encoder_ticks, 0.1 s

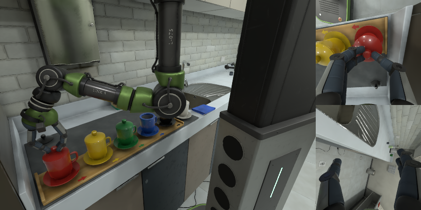R joints 34 -15 132 0 -98 0, 425 -456 253, 70 -48 -52, 43 -30 85, 126, tips 0 -75 146, 12 74 147, -12 74 147. L joints 69 -8 116 -18 -75 -152, 189 583 149, -1 -4 -100, -12 99 -4, 13, tips 0 15 145, 12 -16 146, -12 -14 146. Torso joints 799. Base. Camera -343 418 482, 85 -35 -39, -39 -92 -1
2439,1880,3546,2048,929,2050,126,0,-75,146,12,74,147,-12,74,147,2829,1959,3367,1844,1194,315,13,0,15,145,12,-16,146,-12,-14,146,799,0,0,2048

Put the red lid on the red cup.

2438,1880,3546,2048,929,2050,126,0,-75,146,12,74,147,-12,74,147,2829,1960,3367,1844,1194,314,20,0,19,145,12,-20,146,-12,-18,146,799,0,0,2048
